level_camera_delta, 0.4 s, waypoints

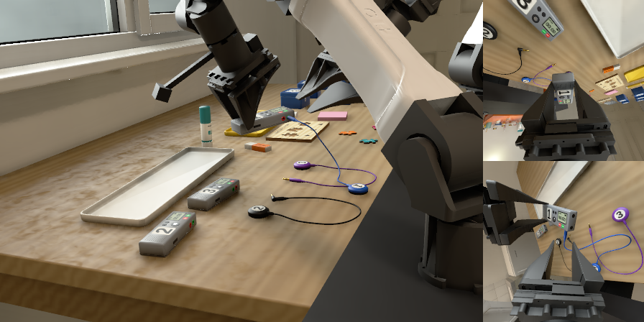R 106 158 884, -69 68 -26, 57 73 39, 34. L -9 183 868, 41 86 32, -50 -8 86, 37. Camera 1082, -1 28 96, 100 5 0

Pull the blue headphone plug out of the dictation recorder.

R474529500499495494500 L500500500500500500490
